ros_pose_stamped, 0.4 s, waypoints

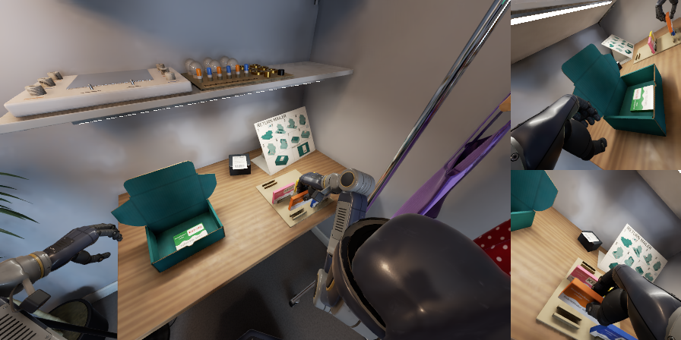R 399 -442 142, 17 0 -98, 98 -1 17, 9, tips 16 31 125, 22 55 126, 4 55 125, -12 54 122, -27 56 109. L 538 197 150, 24 -28 -93, -60 71 -37, 33, tips 14 -23 124, 21 -70 125, 4 -70 125, -13 -72 122, -28 -73 110. Base. Camera 106 -45 651, 66 -40 -64, -52 -86 0
right_pose: {position: {x: 0.3988, y: -0.4420, z: 0.1417}, orientation: {x: 0.708, y: 0.701, z: 0.061, w: 0.062}}
right_gripper: {position: 0.0089}
right_thumb: {thumb_x: 0.0160, thumb_y: 0.0309, thumb_z: 0.1245}
right_index: {index_x: 0.0218, index_y: 0.0547, index_z: 0.1257}
right_middle: {middle_x: 0.0044, middle_y: 0.0547, middle_z: 0.1252}
right_ring: {ring_x: -0.0121, ring_y: 0.0544, ring_z: 0.1218}
right_little: {little_x: -0.0268, little_y: 0.0561, little_z: 0.1094}
left_pose: {position: {x: 0.5378, y: 0.1970, z: 0.1497}, orientation: {x: -0.341, y: 0.921, z: -0.175, w: 0.066}}
left_gripper: {position: 0.0327}
left_thumb: {thumb_x: 0.0144, thumb_y: -0.0228, thumb_z: 0.1244}
left_index: {index_x: 0.0210, index_y: -0.0704, index_z: 0.1254}
left_middle: {middle_x: 0.0041, middle_y: -0.0705, middle_z: 0.1248}
left_ring: {ring_x: -0.0127, ring_y: -0.0718, ring_z: 0.1220}
left_little: {little_x: -0.0275, little_y: -0.0734, little_z: 0.1096}
base: {forward: 0.0000, left: 0.0000, turn_left: 0.000}

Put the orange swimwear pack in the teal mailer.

right_pose: {position: {x: 0.4366, y: -0.3801, z: 0.1788}, orientation: {x: 0.696, y: 0.716, z: 0.035, w: 0.034}}
right_gripper: {position: 0.0000}
right_thumb: {thumb_x: 0.0172, thumb_y: 0.0502, thumb_z: 0.1185}
right_index: {index_x: 0.0203, index_y: 0.0457, index_z: 0.1219}
right_middle: {middle_x: 0.0044, middle_y: 0.0507, middle_z: 0.1242}
right_ring: {ring_x: -0.0121, ring_y: 0.0524, ring_z: 0.1208}
right_little: {little_x: -0.0278, little_y: 0.0551, little_z: 0.1094}
left_pose: {position: {x: 0.5377, y: 0.1966, z: 0.1498}, orientation: {x: -0.340, y: 0.921, z: -0.175, w: 0.066}}
left_gripper: {position: 0.0320}
left_thumb: {thumb_x: 0.0144, thumb_y: -0.0229, thumb_z: 0.1238}
left_index: {index_x: 0.0210, index_y: -0.0702, index_z: 0.1251}
left_ring: {ring_x: -0.0127, ring_y: -0.0717, ring_z: 0.1220}
left_little: {little_x: -0.0274, little_y: -0.0733, little_z: 0.1096}
